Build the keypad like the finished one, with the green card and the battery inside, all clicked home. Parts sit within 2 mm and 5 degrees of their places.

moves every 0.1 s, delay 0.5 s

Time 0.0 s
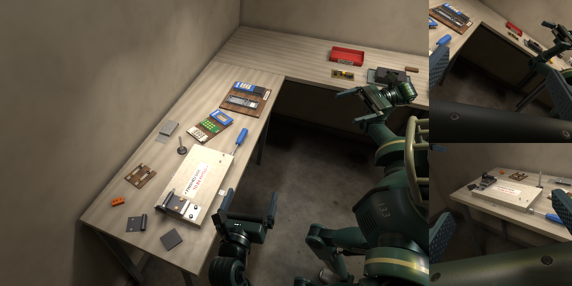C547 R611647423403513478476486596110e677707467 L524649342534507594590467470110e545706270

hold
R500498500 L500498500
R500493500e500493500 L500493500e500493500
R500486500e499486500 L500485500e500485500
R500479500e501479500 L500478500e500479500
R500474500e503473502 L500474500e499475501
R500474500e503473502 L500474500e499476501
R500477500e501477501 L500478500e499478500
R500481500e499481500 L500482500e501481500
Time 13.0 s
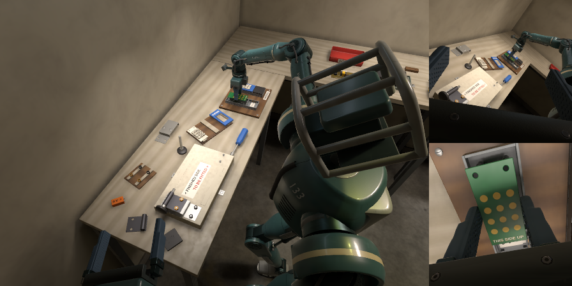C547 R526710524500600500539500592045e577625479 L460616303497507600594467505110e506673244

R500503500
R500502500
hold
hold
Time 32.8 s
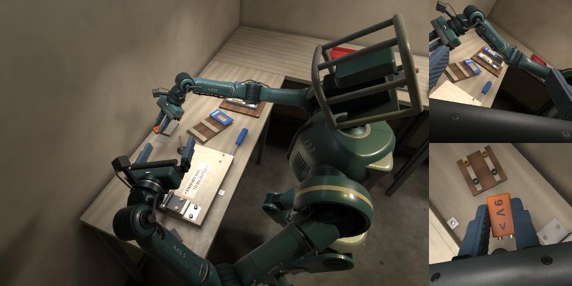C547 R445680442445577467442493581025e546666479 L474616364519507598593467484110e506673299

B485462466
B485464467
B486466469
B487468471
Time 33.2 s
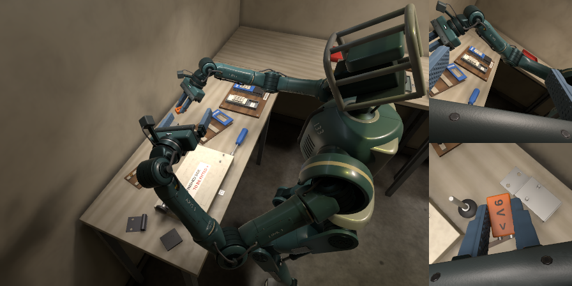C547 R467679475441577474452493587025e568666498 L487616394531507595590467473110e510673323

B488471473
B489473476
B491476478
B492479481
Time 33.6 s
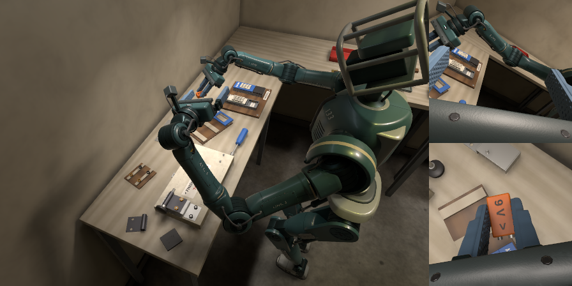C547 R486680497439576479460493591025e591666513 L498616415539507592588467465110e516673345

B493482484
B494485487
B496489490
B497492493
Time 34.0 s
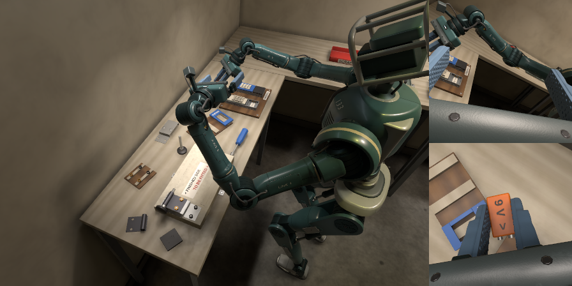C547 R504680515438577484467493594025e609666523 L510616433546507589585467459110e522673361

hold
hold
hold
hold
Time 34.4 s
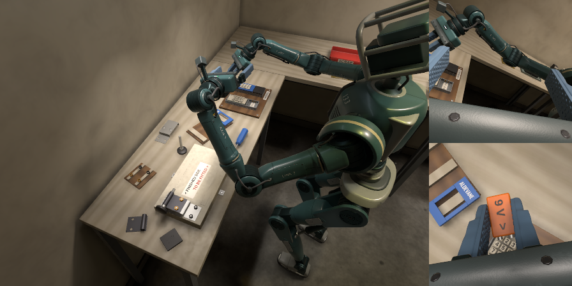C547 R515679526437577487471493595025e620666528 L517616443550507586583467455110e526673369

hold
R501500500
R505504498500498500500
R510510496501495500500
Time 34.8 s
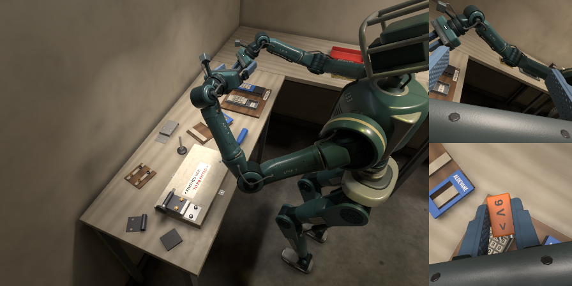C547 R517680528437577487472493596025e621666529 L519616445550507586583467454110e526673370

R519518493502488501500
R527525490503480502500
R533531488503473502500
R535533486503468503500
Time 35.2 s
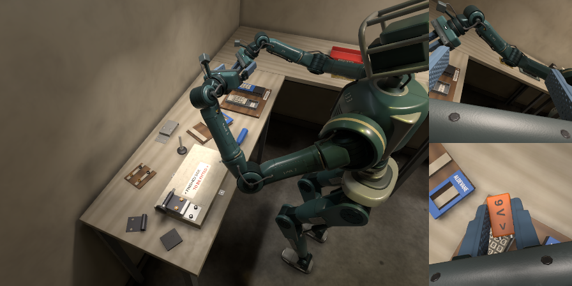C547 R517680527437577487472492596025e622667529 L519616444550507586583467454110e526673370

R536534485503467503500
R536533486503468504500
R531529489502473504500
R525524491501478503500
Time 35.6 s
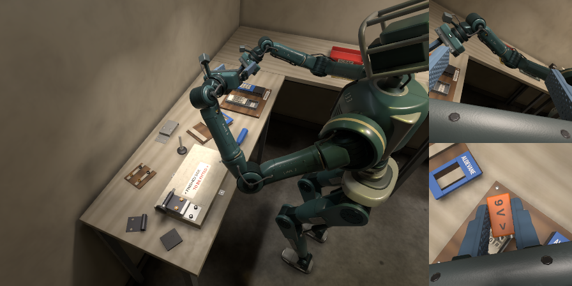C547 R526688524439576477452488587025e631675532 L519616444550507586583467454110e526673370

R516518494501486501500
R509513496501493500500
R504507498501497500500
hold
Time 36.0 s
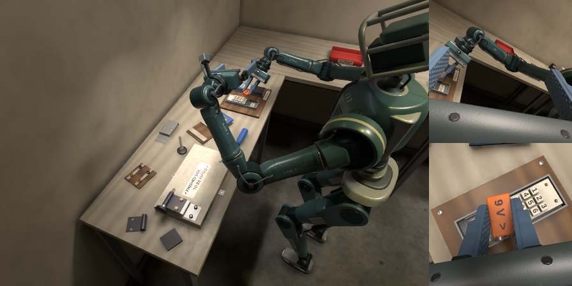C547 R541702518451575455420481556025e641682534 L519616444550507586583467454110e526673370

hold
hold
hold
hold
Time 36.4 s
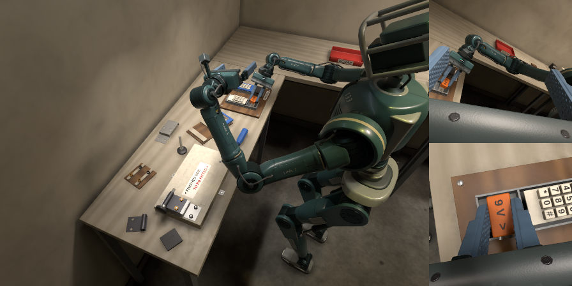C547 R547709516458575448411479541025e643684533 L519616444550507586583467454110e526673370

R499499500
hold
R499500500
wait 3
R499501499
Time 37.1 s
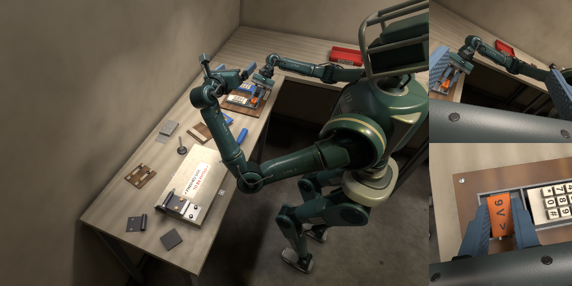C547 R547709516458575448411478540025e643684533 L519616445550507586583467454110e526673370

R497503498499499500500
R497504497
R497504498499499500500
R498504499
R500505500
R501505500
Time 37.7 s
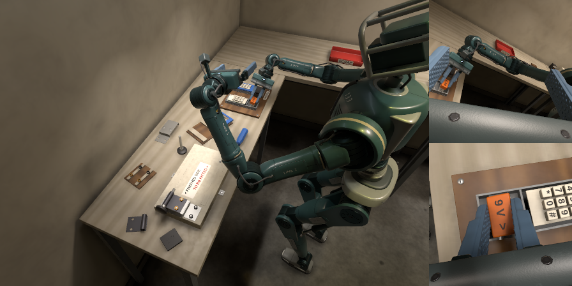C547 R547710515459575448411479540025e642684533 L519616445550507586583467454110e526673370

R501505500
R502503499
R503502499499500498500
R503502499497500493500
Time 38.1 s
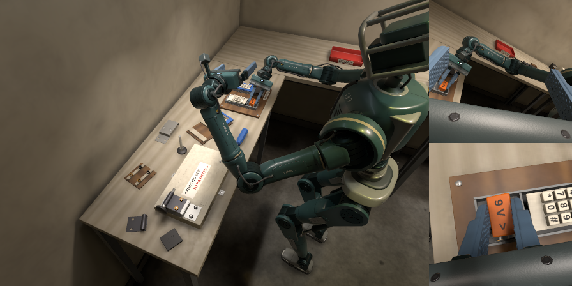C547 R546712515459574447411479539025e641685532 L519616445550507586583467454110e526673370

R501502499496500489500
R501504499495500486500
R501505499495500487500
R501507500497499491500
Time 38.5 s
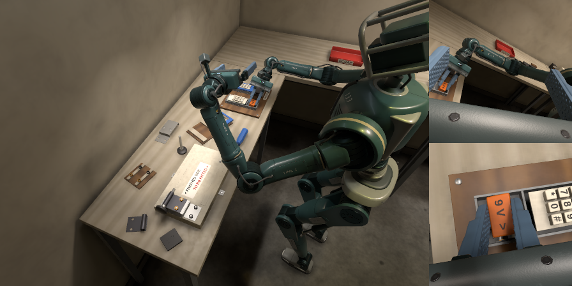C547 R546713515459574447411479540025e641685532 L519616444550507586583467454110e526673370

R501509500
R501511500
R501512500500500499500
R501512500
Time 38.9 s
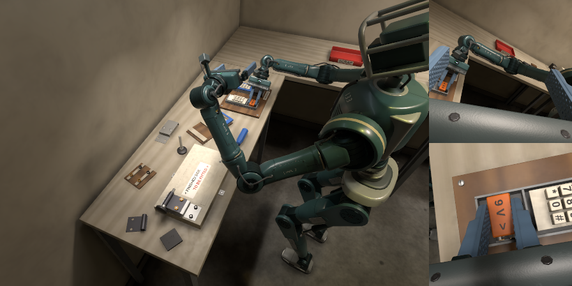C547 R546713515471576441409496540025e634681531 L519616444550507586583467454110e526673370

R501514500
R501516500
R499501501
R500501500
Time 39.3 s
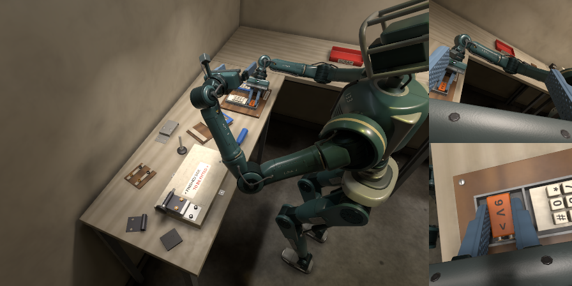C547 R545714515473575440408499540025e632681530 L519616444550507586583467454110e526673370

hold
hold
hold
hold
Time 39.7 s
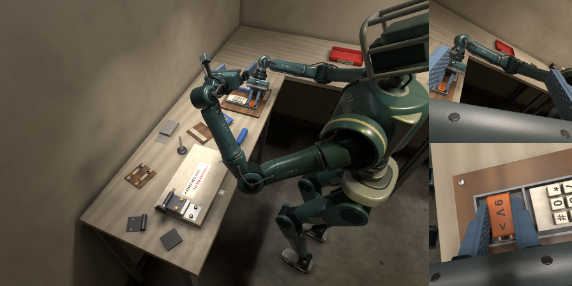C547 R545714515473575440408499540025e632681530 L519616444550507586583467454110e526673370

R500501500500500500510
R500501500501500500506
hold
hold
hold
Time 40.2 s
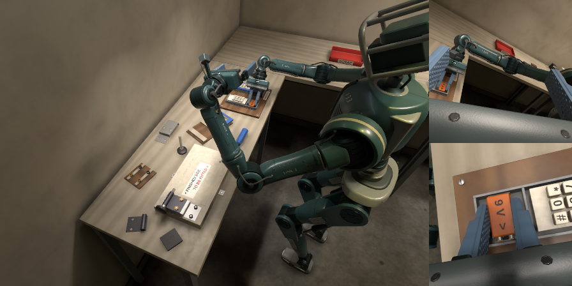C547 R545714515474575440408500540025e632681530 L519616444550507586583467454110e526673370

hold
hold
hold
R501500500
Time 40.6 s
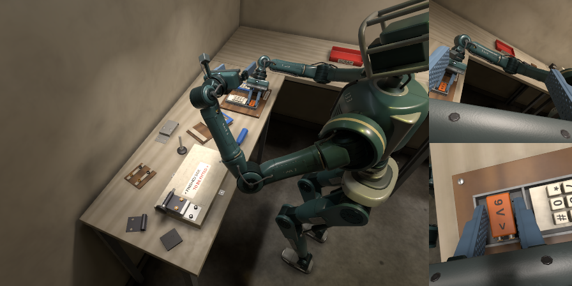C547 R545715515473576441408499540030e632681530 L519616445550507586583467454110e526673370

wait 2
R501493500 L500500500500500500466
R502484501499502500500 L500501501
R507471506499510500500 L500506504499499501500
R515465513499519500500 L499514509498497502500
R526466523499528500500 L496528519496492504500
R536470530498533501500 L493541528494488506500
R544473535498534501500 L492551535490483509500
R547476537499533501500 L490558539487478510500
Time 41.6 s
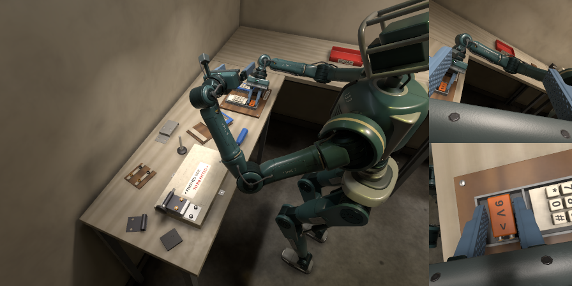C547 R546711515472576441409499542031e635680532 L518617445550507586583467454095e526673370

R549478537499532501500 L488560538484475510500e506509492
R550479538499531501500 L487560537483474509500e503506500
R552480539499531501500 L487559536482474507500e500503510
R553481540499530501500 L488560535481473505500e498503522
